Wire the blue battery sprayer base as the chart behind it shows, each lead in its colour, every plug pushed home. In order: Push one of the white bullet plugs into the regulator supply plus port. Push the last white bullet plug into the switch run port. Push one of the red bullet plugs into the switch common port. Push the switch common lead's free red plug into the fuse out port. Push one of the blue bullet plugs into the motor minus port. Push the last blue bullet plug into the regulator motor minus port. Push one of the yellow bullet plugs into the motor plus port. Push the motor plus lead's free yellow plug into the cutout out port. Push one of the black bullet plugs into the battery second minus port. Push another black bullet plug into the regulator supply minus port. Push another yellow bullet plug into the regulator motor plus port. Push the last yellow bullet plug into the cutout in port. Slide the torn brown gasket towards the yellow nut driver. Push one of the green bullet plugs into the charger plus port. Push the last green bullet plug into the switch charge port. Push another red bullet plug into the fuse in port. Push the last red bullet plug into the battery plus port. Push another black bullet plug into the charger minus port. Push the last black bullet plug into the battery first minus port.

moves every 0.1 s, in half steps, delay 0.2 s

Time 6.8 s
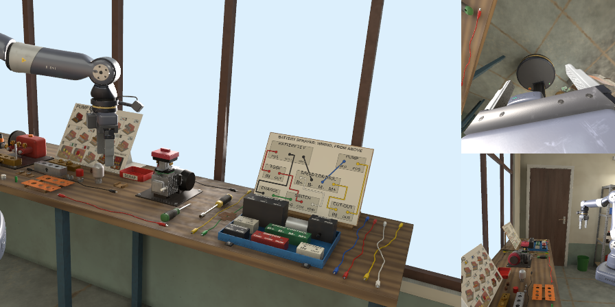C516 R420594539500600500544500410110e338520536

hold
B501499501
B504496503
B509491507
B514486511
B519482514
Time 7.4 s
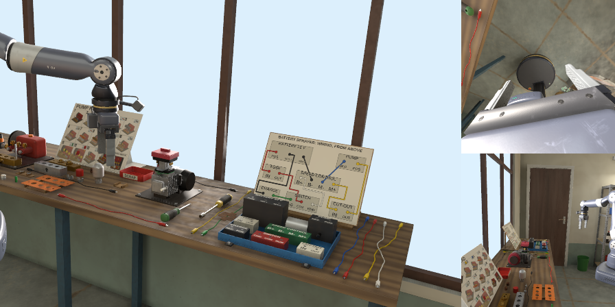C516 R421594539500600500544500410110e339520536

B522478516
B526474520
R500500498 B530470523
B534467526
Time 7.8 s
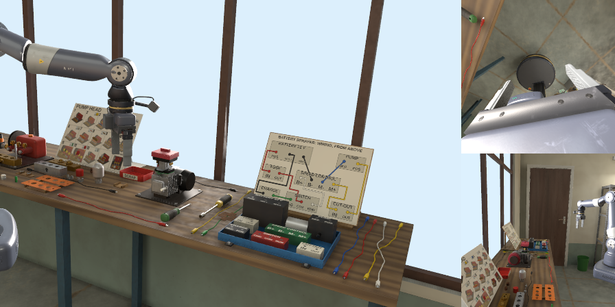C516 R433594540500600500549500413110e349520534

B538464528
B540462530
B543459533
B546457535
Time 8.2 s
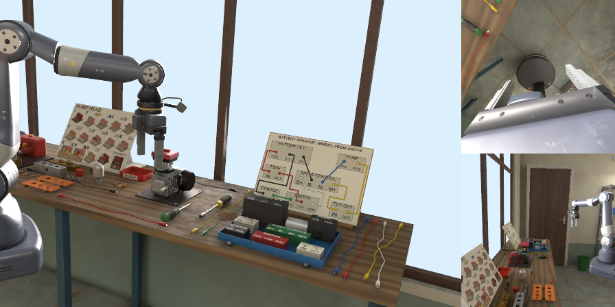C516 R452594544500600500556500417110e368520531

B548455535
B550453537
B551452538
B552451539
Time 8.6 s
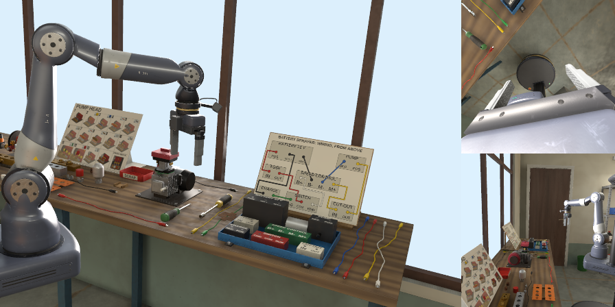C516 R477594552500600500564500423110e394520529

B552451539
B552450539
B552450539
B552452539
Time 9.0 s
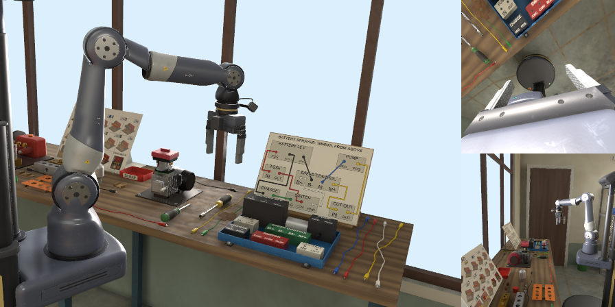C516 R503594563500600500573500432110e423520531

B550454537
B548455536
B546456535
B543458533
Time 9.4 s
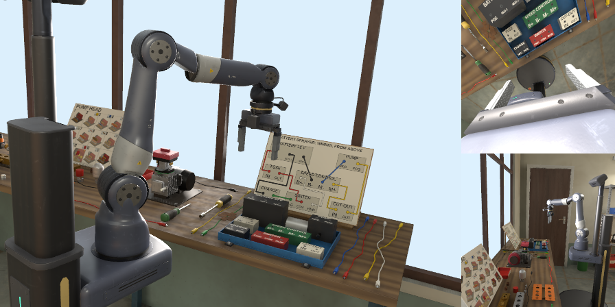C516 R527594578500600499580500441110e452520536

B541460531
B539463529
B535467526
B531470524
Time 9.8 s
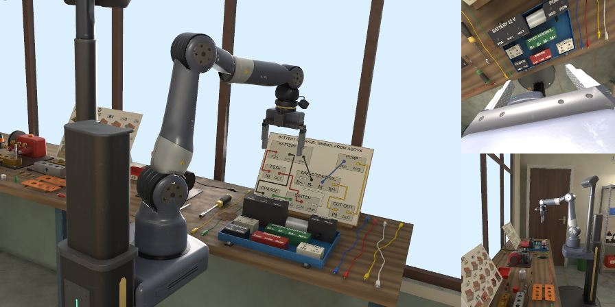C516 R547594592500600500586500449110e477520543

B527473521
B523477518
B519481514
B515485511
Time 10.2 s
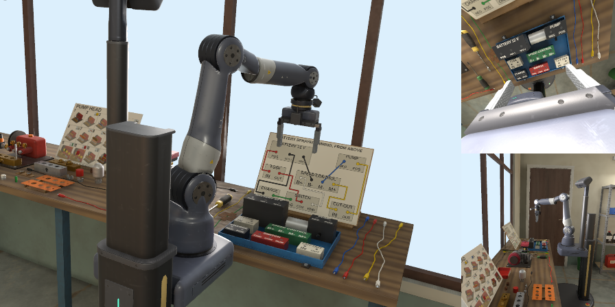C516 R559594603500600499589500455110e494520550

B511490508
B506495505
hold
hold
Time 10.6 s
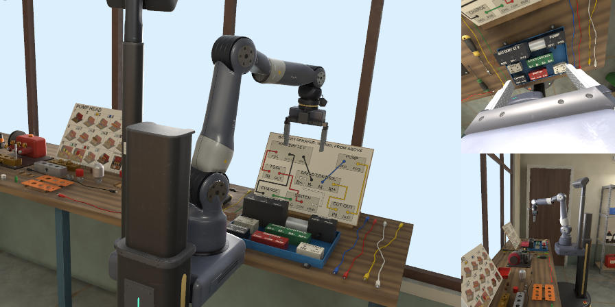C516 R565594608500600499591500458110e502520554

hold
hold
hold
R500504500
R500516500e500516500
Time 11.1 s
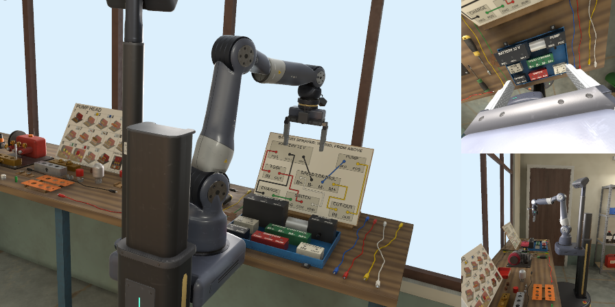C516 R565594608500600500591500458110e502520554

R500530498e500534500
R499540498e500542500
R500548498e500542500
R500548500e502542500
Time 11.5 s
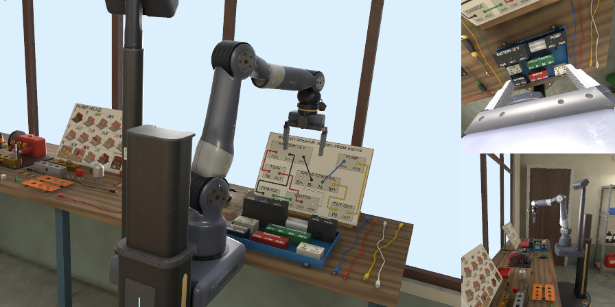C516 R565599608500600499591500458110e503524554

R500546500e502542500
R500542500e500540500
R500540498e500540500
R499538498e500540500
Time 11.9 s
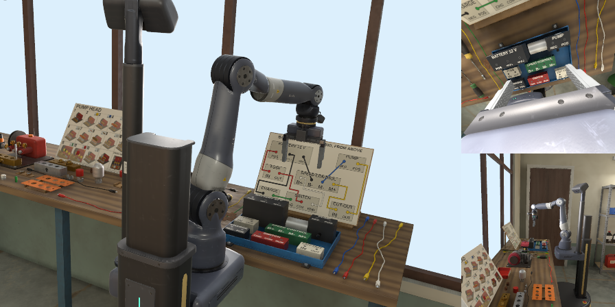C516 R565611608500600500591500458110e503535554

R498536500e498540500
R500538500e500540500
R500538498e500540500
R500540498e500540500
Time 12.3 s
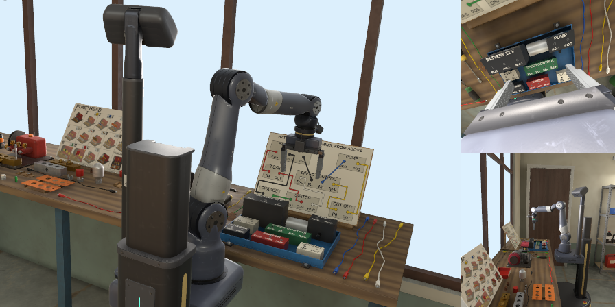C516 R564619608500600500591500458110e503542554

R500538500e500540500
R500530500e498540500
R500518500e499532498
hold
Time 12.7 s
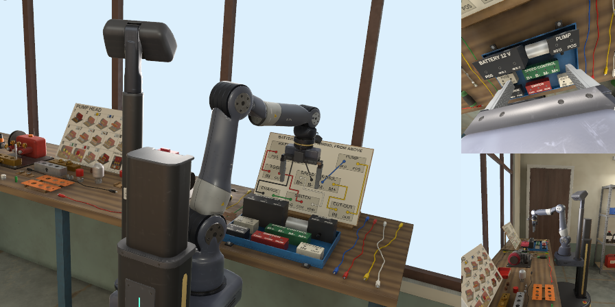C516 R565627608500600500591500458110e503551554

hold
hold
hold
hold
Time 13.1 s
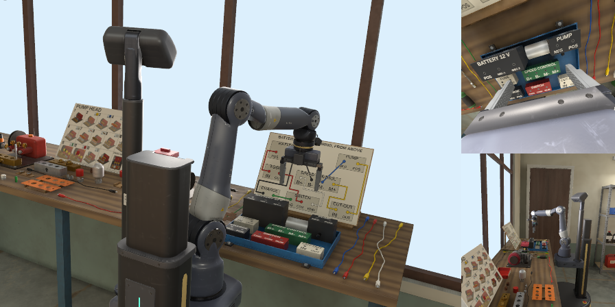C516 R565629608500600500591500458110e502555554

R502488499503506497460
R511474498509514496460
R530468503515534495460
R552472508521558497460
R568482516524572502460
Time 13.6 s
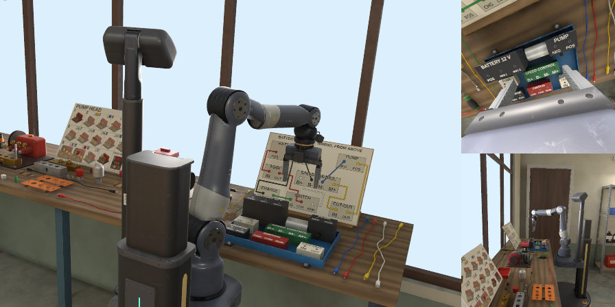C516 R568624609503600506584500446088e502554553

R579490521528578504460
R585500524527576508460
R588508527526576512463
R591514532525574514500
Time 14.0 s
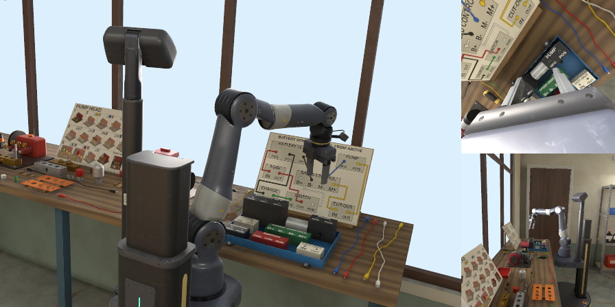C516 R582621613507598520548514414057e507555554

R591518534527572517500
R589522533527570517500
R591526534526568519500
R592530536528566521500
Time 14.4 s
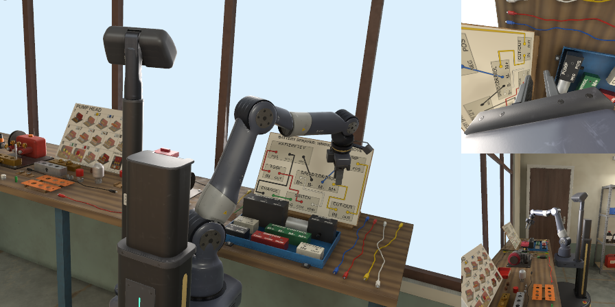C516 R602625620511593534493535407024e520560559

R590534536527566523500
R588536537529564525500
R588540537531562526500
R584546536531562526500
